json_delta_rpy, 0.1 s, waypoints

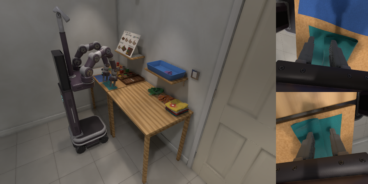R 380 -68 34, -20 3 -98, -98 1 20, 37. L 363 124 31, -21 -3 -98, 98 -1 -21, 37. Base. Camera -309 -1673 951, 48 72 -50, 83 -55 2

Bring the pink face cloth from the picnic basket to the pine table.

{"right": {"position": {"x": 17.5, "y": 1.0, "z": -12.9}, "rotation": {"roll": 0.7, "pitch": 0.1, "yaw": 0.0}}, "left": {"position": {"x": 10.9, "y": -0.7, "z": -8.4}}, "base": {"forward": 0.0, "left": 0.3, "turn_left": 0.0}}
